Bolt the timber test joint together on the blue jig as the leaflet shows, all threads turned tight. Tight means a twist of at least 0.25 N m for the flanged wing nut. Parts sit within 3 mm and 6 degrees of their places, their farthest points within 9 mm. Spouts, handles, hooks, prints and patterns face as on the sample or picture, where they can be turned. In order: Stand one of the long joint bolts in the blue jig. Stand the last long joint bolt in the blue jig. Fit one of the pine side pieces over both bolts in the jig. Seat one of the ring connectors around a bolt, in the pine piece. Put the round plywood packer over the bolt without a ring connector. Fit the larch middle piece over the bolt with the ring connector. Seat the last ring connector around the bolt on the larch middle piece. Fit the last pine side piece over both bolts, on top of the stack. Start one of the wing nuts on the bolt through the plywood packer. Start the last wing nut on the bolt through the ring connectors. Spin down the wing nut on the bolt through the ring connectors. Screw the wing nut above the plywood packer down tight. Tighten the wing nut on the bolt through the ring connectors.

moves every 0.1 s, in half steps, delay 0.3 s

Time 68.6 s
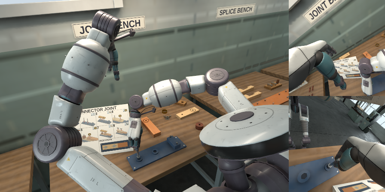C529 R478682437500600499471499404000t522545653i524571655m509556579e589602465 L457573451501600501545500411119t521514652i530370654m506370654e421601362

R500500500
R500504500
R502508501500502500500
R502510501500504500500
R502510501
R500510500
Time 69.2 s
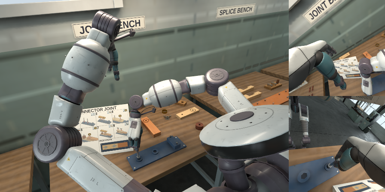C529 R478682437500600499471499404000t522545653i524571655m509556579e589602465 L457574451501600501545500411119t521514652i530370654m506370654e421601362

R500508500
R500508500
R500510500
R500510500
R500508500
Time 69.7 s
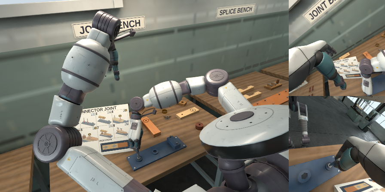C529 R478685437500600499469499405000t522545653i524571655m509556579e589603465 L457574451501600501545500411119t521514652i530370654m506370654e421601362

R500500500
hold
hold
hold
hold
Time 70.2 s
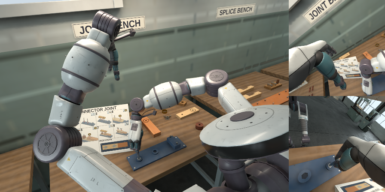C529 R478686437500600499469499405000t522545653i524571655m509556579e589604466 L457574451501600501545500411119t521514652i530370654m506370654e421601362

hold
R500500500
R500502500500504500500
R500502500500508500500
R500502500500508500500
R500502500500508500500
R500502500500508500500
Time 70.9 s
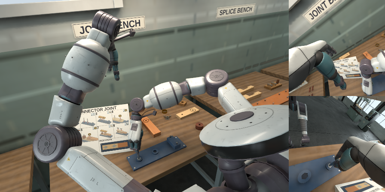C529 R478687437500600499468499405000t522545653i524571655m509556579e589604466 L457574451501600501545500411119t521514652i530370654m506370654e421601362

R500502500500510500500
R500502500500510500500
R500502500500508500500
hold
hold
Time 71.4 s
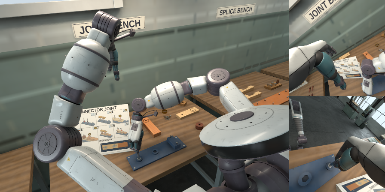C529 R478687437500600499461499408000t522545653i524571655m509556579e591603466 L457574451501600501545500411119t521514652i530370654m506370654e421601362

hold
R499504502500496500500
R500504500500490500500
R500502500500484500500
R500502500500480500500
R498502499500478500500
